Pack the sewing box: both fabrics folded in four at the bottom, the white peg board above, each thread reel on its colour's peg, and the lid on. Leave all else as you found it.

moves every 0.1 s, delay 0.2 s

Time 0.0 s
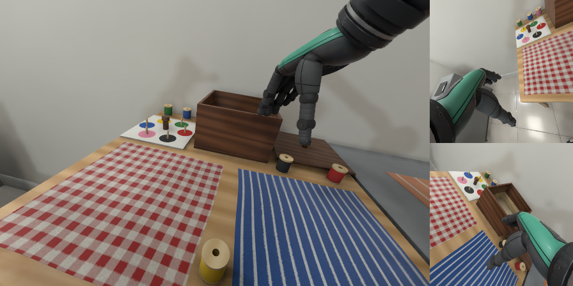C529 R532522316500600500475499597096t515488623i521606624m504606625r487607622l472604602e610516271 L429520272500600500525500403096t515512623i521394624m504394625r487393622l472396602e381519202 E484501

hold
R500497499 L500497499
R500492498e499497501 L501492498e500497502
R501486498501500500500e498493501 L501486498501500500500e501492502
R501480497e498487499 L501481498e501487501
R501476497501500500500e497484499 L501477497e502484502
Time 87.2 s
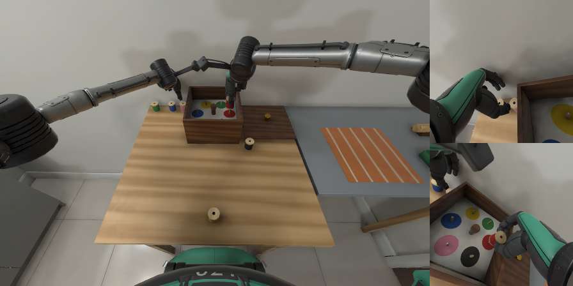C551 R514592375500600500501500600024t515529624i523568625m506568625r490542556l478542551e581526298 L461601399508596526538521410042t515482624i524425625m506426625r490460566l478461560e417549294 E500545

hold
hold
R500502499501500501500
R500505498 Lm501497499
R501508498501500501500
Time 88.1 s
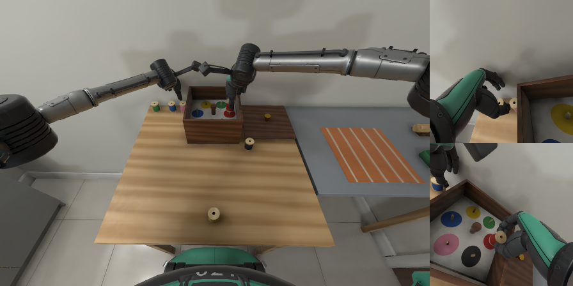C551 R514595375499600502500499600024t515529624i523568625m506568625r490542556l478542551e582527298 L461601399508596526538521410042t515482624i524425625m507425625r490460566l478461560e417549294 E500545

R500511500
R500506500 Lm500496501
hold
R500500501
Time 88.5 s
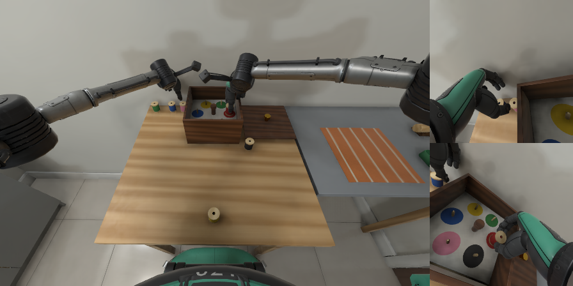C551 R514600374499600501500499600024t515529624i523568625m506568625r490542556l478542551e581530298 L461601399508596526538521410042t515482624i524425625m507425625r490460566l478461560e417549294 E500545

hold
Rt501511497i500494498m499494498r500501500 Lt500502500i500498500m500495500
Rt500504499i500498499m500498499r500501500
Rt500499500i500501500m500501500r500499500
Rt500499500i499502500r500499500 Lm500495499
Rt500499500i500502500m500502500
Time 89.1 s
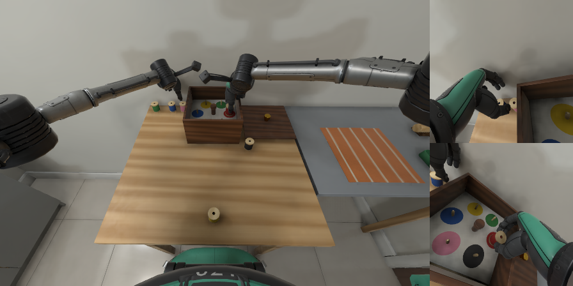C551 R514600375499600502501498600025t515528624i524568625m506569625r490543556l478542551e581530298 L461601399508596526538521410045t515483624i524423625m506423626r490460566l478461560e417549294 E500545

Rt500498500i500502500m500502500
Rt500494500i500504500m500504500r500500501l500499501
Rr500499502 Lm501494500
Rt500495500r500499506l501498505
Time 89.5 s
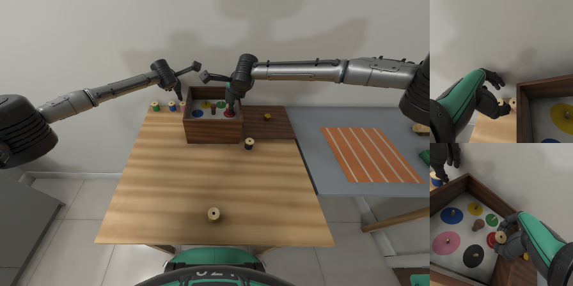C551 R514600375499600502500498600030t515526624i524570625m506571625r490542556l478542551e581530298 L461602399508596526538521410045t515484624i524423625m506424625r490460566l478461560e417549294 E500545

Rr500499504l501499503
R500498501l501499505 L500500503
R500485501r500500502l500499504e501490499 L502509503m501494501
R501471499l500499504e504482497 L505520503
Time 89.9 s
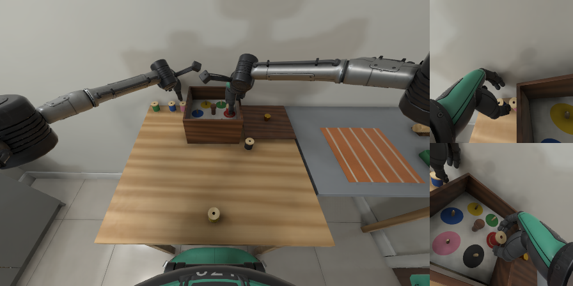C551 R514600375499600502500498600039t515520624i523574625m506574625r490541561l478540555e581530298 L461602399508596526538521410046t515484624i524423625m506423625r490460566l478461560e417549294 E500545

R506465491500499500500r500500502l500500502 L506531503
R513468480499497500500r500500502 L506533503
R522478466498495499500r500500502 L504531503
R527489457498494499500r500500502 L503525503m501497500
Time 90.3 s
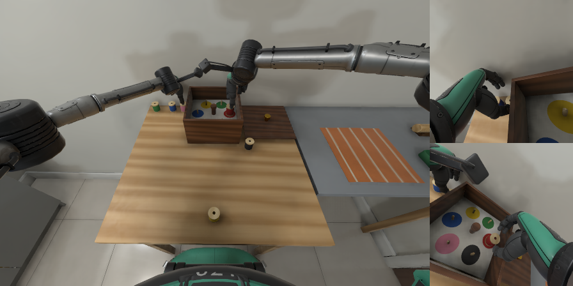C551 R515590373499600502500498600039t515520624i523574625m506574625r490541563l478539559e584525297 L462608399508596527538522410047t515484624i524423625m506421626r490460566l478461560e420552295 E500545

R529497452498494499500e544494469 L501515503
R527503454498494500500 Lm501498499
R520521465498495500500
R513539478
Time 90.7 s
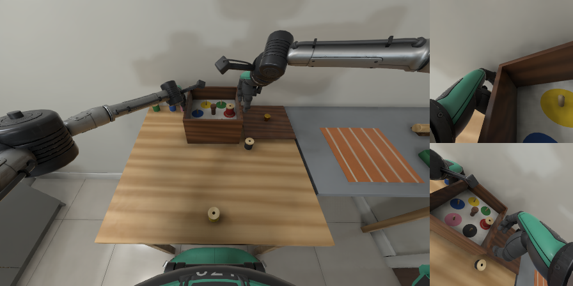C551 R525584357499600501493499600039t515520624i523574625m506574625r490541565l478539559e600521287 L463617399508596528538523410047t515484624i524423625m506421626r490460566l478461560e423557295 E500545

R506544490499498499500
R502535497e500511502
R500520500
R499508501
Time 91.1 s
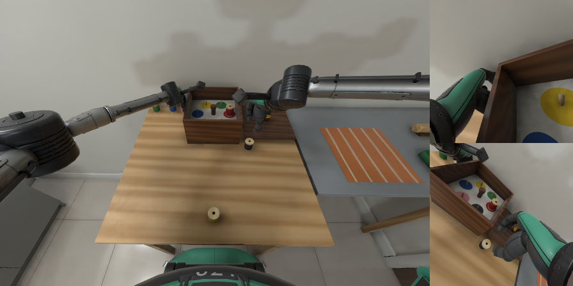C551 R532596346500600500488500599039t515520624i523574625m506574625r490541566l478539559e608527281 L463617399508596528538523410046t515484624i524423625m506422625r490460566l478461560e423557295 E500545

Lm501497501
R500501502
Rt500497500i500504500m500503500 Lt500497500i500503500m500501500
Lt500492500i500508500m500508500
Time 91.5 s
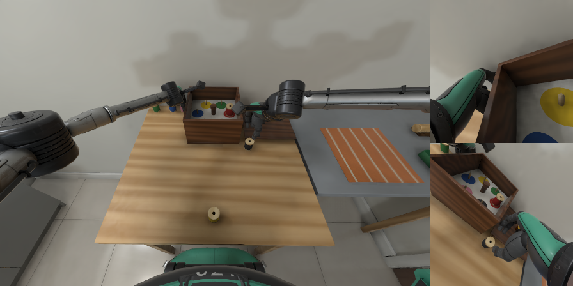C551 R532601345500600500487500599039t515520624i523574625m506574625r490541566l478539559e607528282 L463617399508596528538523410046t515484624i524423625m506422625r490460566l478461560e423557295 E500545

Lt500488500i500511500m500512500
Lt501497500i500501500m500502500
Lt501492498i500504499m500504498r500500498l501499498
Lt501487496i499506498m500505497r500500497
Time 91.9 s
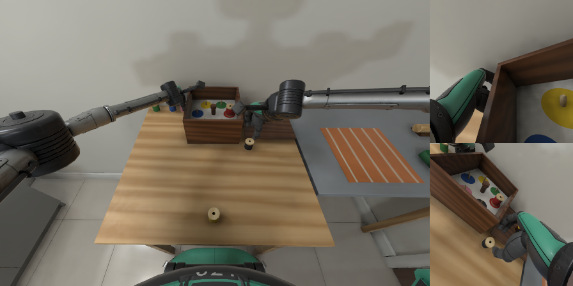C552 R532601345500600500487500599045t514517624i523577625m506577625r490541566l478539559e608528281 L463618399508596527538522410031t515477624i524430626m506430626r490460566l478461560e423557294 E500545

R500501499 L501496500t501484496i499509498m500507498r500500497l501499497
R501510500 L501485500t501489498i499507499m500506499r500500497
R502521501 L501471499t501492499i500505499m500504499r500500497l500500498
R502528501 L501457497500503500500r500500497l500500498e484479500
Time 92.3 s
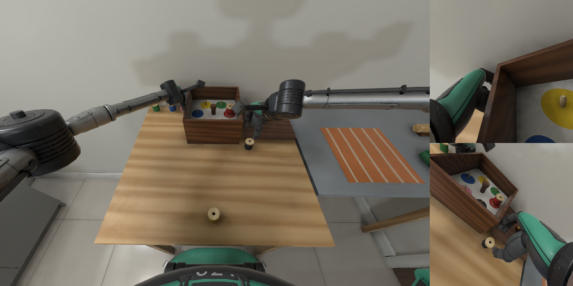C551 R532601345500600500487500599046t514517624i523578625m506577625r490541566l478539559e608528281 L463617399508596526537521410025t515473623i523432625m506432624r490460564l479460557e423556294 E500545

R501530500 L504449493500507500500t501491498r500500497l500500498e479475499
R500526499 L507446488500512500500t501488497m500504498r500499497l500499498
R501521499 L510449484499516500500t501487496i499505498m500505498r500499497l500499498
R500511500e498501502 L511454483499518500500t501485496i499506499m500506498l500499498
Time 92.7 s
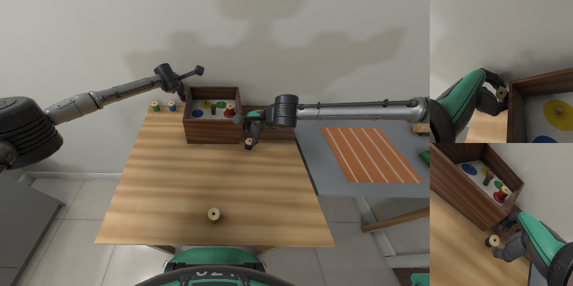C552 R533611346500600500487500599046t514517624i523578625m506577625r490541566l478539559e606532282 L464602398510596526533521408026t515474624i524433625m506433625r490460560l479460554e417549294 E500545

Re499499501 L511464482499519500500r500499498l500499498
L511478481499520500500t501485496i499508498m499508498
L512490481498520499500r500499499
L512497482497519499500
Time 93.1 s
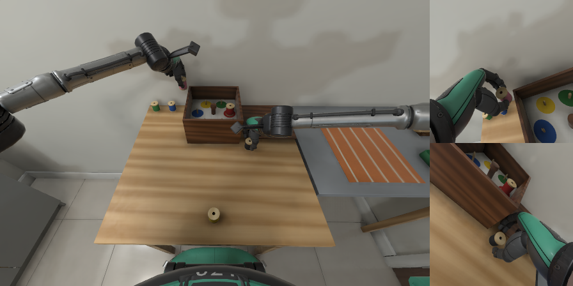C552 R533617346500600500487500599046t514517624i523578625m506577625r490541566l478539559e605534283 L469583391515596522510521403025t515473624i524432625m506433624r490459557l478458552e408542291 E500545

L512499482497519500500
L512500482498519500500
L513500481498519500500t502487497i499506499m500506498r500499499e494498496
L512500481498519500500t502485496i499507499m500507498e496498497
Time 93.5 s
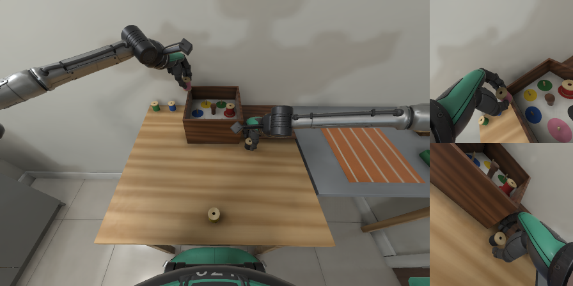C552 R533617346500600500487500599046t514517624i523578625m506577625r490541566l478539559e605534283 L474580383520597515483518403025t515473624i524433625m506433625r490458556l478458551e404541288 E500545

L512499482498519500500t502484496e498498499
R500500500 L512499482498519501500i499508498e500502500
L513501482498519501500e501505500
L513500482498519501500t501487497i499507498m500506498e503504501
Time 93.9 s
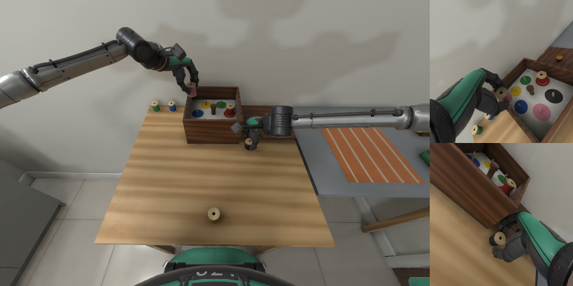C552 R533617346500600500487500599046t514517624i523578625m506577625r490541566l478539559e605534283 L479580375522597507458516411025t516473624i524433625m506433625r490457556l478458551e402540287 E500545

L513500482498519501500t501486496i499508498m500507498e504503502
L513499482498519501500t501490497i499505498m500505498e505503503
L512501483499519501500i499505499
L510511485499516501500
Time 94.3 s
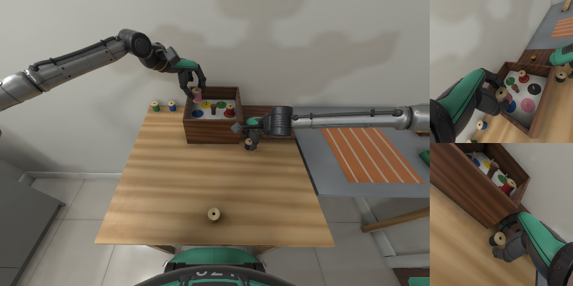C552 R533617346500600500487500599046t514517624i523578625m506577625r490541566l478539559e605535283 L484581368521598498435513425025t515473624i524433625m506433625r490457556l478458551e403542288 E500545

L508522488499512501500m500504499
L504528493499506500500
L501527498
L500517499
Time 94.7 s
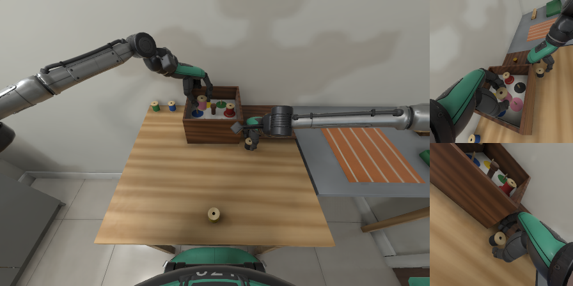C552 R533617346500600500487500599046t514517624i523578625m506577625r490541566l478539559e605534283 L489585361518598492419511442025t516473624i524433625m506433625r490457556l478458551e405545289 E500545

hold
hold
hold
L500500500
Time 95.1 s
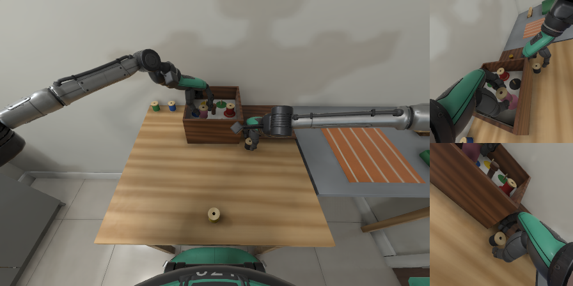C552 R533617346500600500487500599046t514517624i523578625m506577625r490541566l478539559e605534283 L489592361519598492419511443025t516473624i524433625m506433625r490457556l478458551e406548288 E500545

hold
R500499499
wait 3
L501500500501501497500
L501501501502501495500
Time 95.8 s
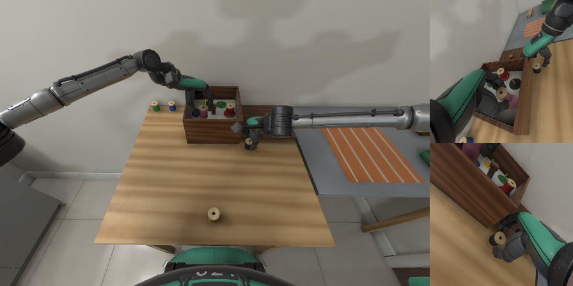C552 R533617345500600500487500599046t514517624i523578625m506577625r490541566l478539559e605534283 L489592361519598492419511443025t516473624i524433625m506433625r490457556l478458551e406549288 E500545

L500503501502500496500
L500504500
L500506499
L500508500
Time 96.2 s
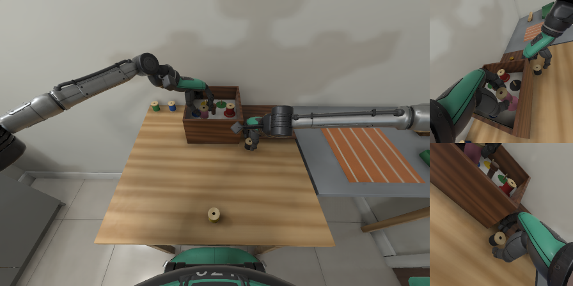C552 R533617345500600500487500599046t514517624i523578625m506577625r490541566l478539559e606534283 L490593361523597494419516444025t516473624i524433625m506433625r490457556l478458551e405550287 E500545

L500511500
L500513500t500489498
L500513499e501502500
L500510499
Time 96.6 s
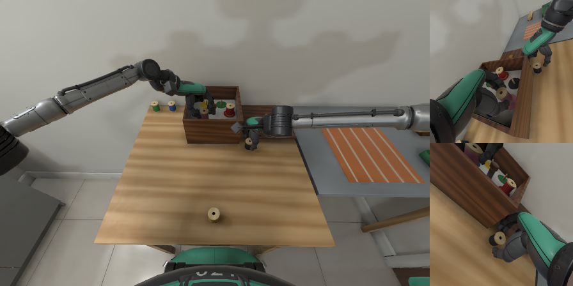C552 R533617345500600500487500599046t514517624i523578625m506577625r490541566l478539559e605534283 L490597361523597494419516444025t516473624i524433625m506433625r490457556l478458551e406552287 E500545

L500505500
hold
hold
hold
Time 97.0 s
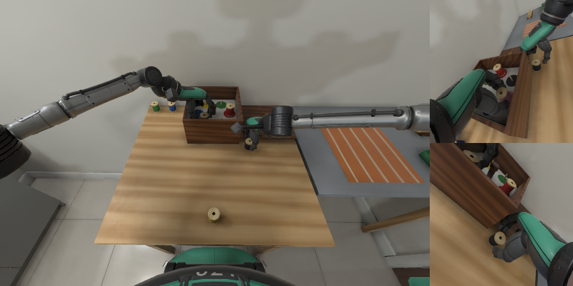C552 R533617346500600500487500599046t514517624i523578625m506577625r490541566l478539559e605534283 L490601361523597494419516444025t515473624i524433625m506433625r490457556l478458551e406553287 E500545

hold
Rt501503500i500498500m500498500 Lt501492498i499504499m500504499
Rt501509500i500492500m500492500 Lt500497500i500501500m500501500
Rt500511500i500489500m500488500 Lt500501500i500499500m500499500
Rt500500501i500499500m500499500 Lt500501500i500499500m500499500
Rt500504500i500499500m500499500 Lt500502500i500498500m500498500
Rt501511497i500496499m500495498r500500497l501500498 Lt500502500i500497500m500497500
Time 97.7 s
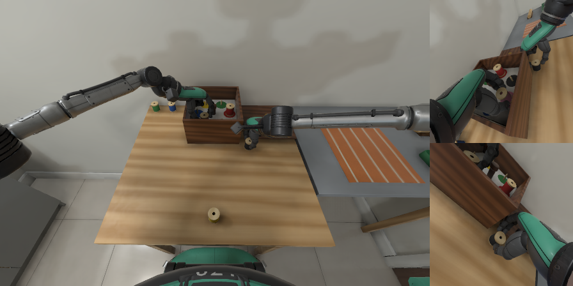C552 R533617345500600500487500599028t515525624i523569625m506568625r490541566l478539559e605534283 L490601361523597494419516444028t515475625i524432626m506432625r490457556l478458551e406553287 E500545

Rt501518495i499491498m500491497 Lt500505500i500495500m500495500r500501501l500501501
Rt501514496r500500497l501500497 Lr500501502l500500503
Ri499492499m500492498r500500497 Lr500502506l500501504
Rl500500498 Li500499500r500501504l501503504
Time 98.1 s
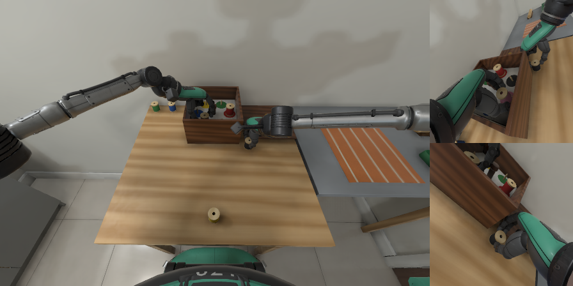C552 R533617345500600500487500599024t515529623i524569625m506568624r490540563l479539557e605534283 L490601361523597494419516444036t515478624i524427626m506428625r490458556l478459552e406553287 E500545

R499498500m500493498r500500497l500500498 L500497500r500503504l501502505
R499486500l500501498 L500486500r500502503
R500471500r500501497l500501498 L499472501r500501503
R501456500 L494463505l500500502
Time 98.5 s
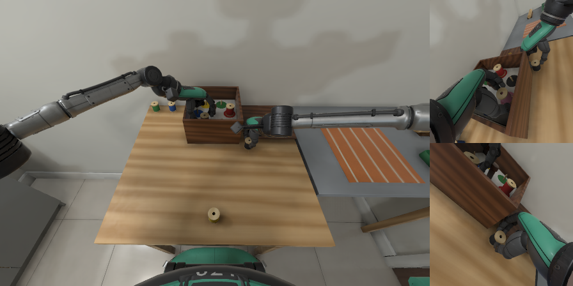C552 R533616345500600500487500599024t515528623i524568625m506567625r490540560l479540554e605534283 L490600361523597494419516444039t515480624i524426626m506426626r490461562l479461557e406553287 E500545

R501448499i499493498r499501498l500501498e507477491 L488462511r500500502
R501444498e507476490 L477472522r500499501
R500445499499499500500e505477491 L467485532r500499501
R496452503499494500500r500501499l500501499e503482493 L462496536501500501500r500499501
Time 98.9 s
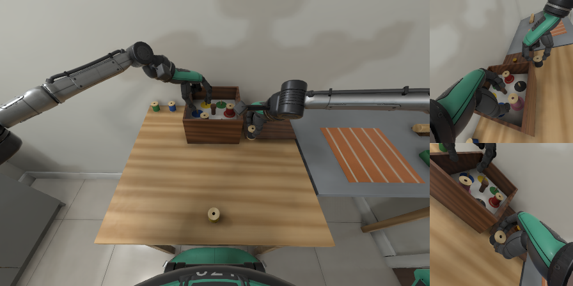C551 R533598345500600501487499599024t515528623i524568625m506567625r490541557l478541552e608528281 L486586364523597494419516444039t515480624i524426626m506426626r490461565l478461560e405548288 E500545

R489460507500489500500e498485499 L462499536503501504500
R484476510500485500500 L467504532507502508500
R480491512500483500500 L473511526510502511500
R478499513500481500500 L479514521513503512500
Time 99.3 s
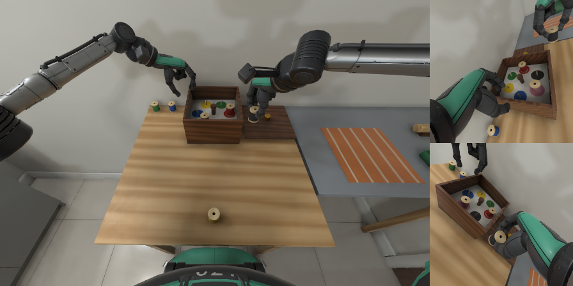C552 R530579347500600500477500597024t515528623i524568625m506567625r490542556l478542551e609520278 L471584379520598496418515445039t515480624i524426626m506426626r490460566l478461560e410546291 E500545

R478500513500481500500 L483515516514503512500
R479500513500481501500 L484516513514503512500
R479499513500481501500 L485515513513504512500
R479499513500481501500 L486515513513504512500
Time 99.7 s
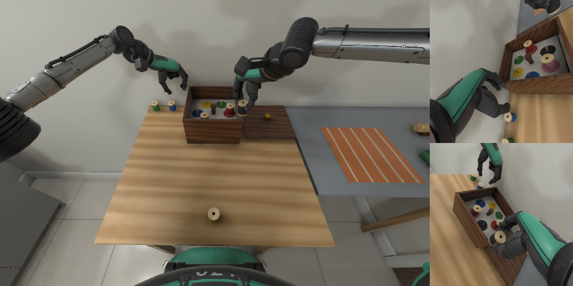C552 R521579352501600500452501588024t515528623i524568625m506567625r490542556l478542551e604520282 L462590387504599513414510450039t515480624i524426626m506426626r490460566l478461560e412546293 E500545

R479500513501482500500e482503514 L486516513514504511500e496502498
R479501513501482500500e480505515 L485516513514505510500
R479502512500482500500e480507514 L485515513514505510500
R484513509500485501500 L487514510511504508500
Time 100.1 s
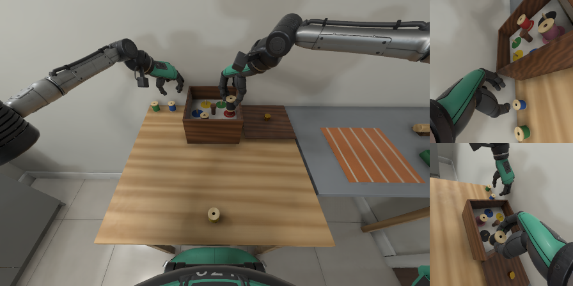C552 R512579357500600500431500572024t515528623i524568625m506567625r490542556l478542551e598522288 L455596394489594532410504457039t515480624i524426626m506426626r490460566l478461560e411547292 E500545

R490526506501490501500 L491510508509503506500
R496532503 L495505504
R499527501500499500500
R500516499500500500500
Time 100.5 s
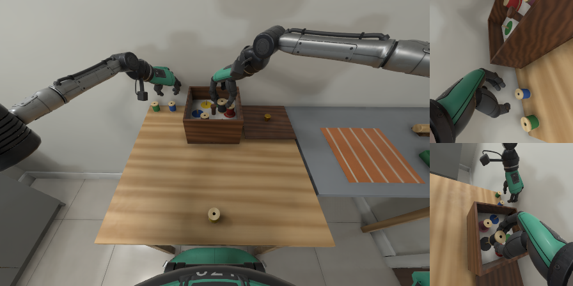C552 R506586361500600500418500558024t515528623i524568625m506567625r490542556l478542551e591527293 L450601398482587546407500462039t515480624i524426626m506426626r490460566l478461560e411549291 E500545

R500506499
hold
R500499500
hold
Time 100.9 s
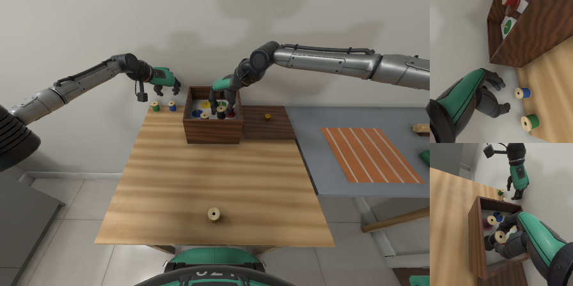C552 R506592361500600500418500558024t515528623i524568625m506567625r490542556l478542551e590531294 L450601398482587546407500462039t515480624i524426626m506426626r490460566l478461560e410550291 E500545

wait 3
R500499500
hold
Rt502513497r500501500
hold
R501499500500500501500 L501505500t500503500i500497500m500496500
R503500500500500503500 L502515500
R504502501500500503500 L502525500
